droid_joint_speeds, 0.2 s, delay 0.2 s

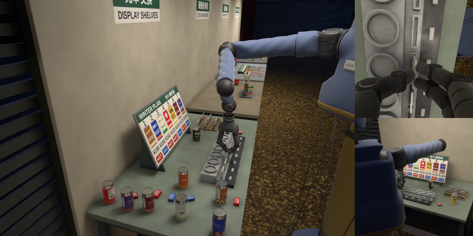R joints 80 55 -103 116 -73 -12 9, 601 -316 102, -4 3 -100, -76 65 5, 0, tips 0 -9 174, 15 11 176, -15 11 176. Torso joints 906. Base. Camera 1285 725 797, -32 -87 -38, -94 35 -1

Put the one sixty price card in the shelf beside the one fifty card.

[0.00, 0.01, 0.00, -0.01, 0.01, 0.00, -0.02, 1.00, 0.000, 0.000, 0.000, 0.000, 0.000, 0.000, 0.000, 0.000, 0.000, 0.000, 0.000, 0.000, 0.00]
